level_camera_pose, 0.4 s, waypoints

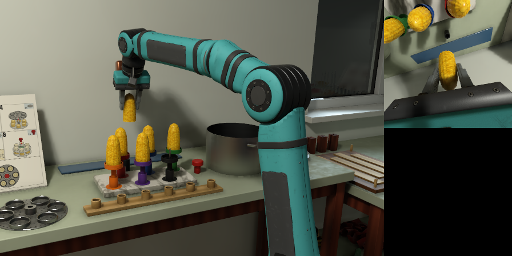R -201 276 1375, -13 94 32, -93 0 -37, 41. Camera 505, 1 24 97, 100 -3 0
R450569594487594532407500463041

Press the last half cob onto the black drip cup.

R481567567487594532407500463030
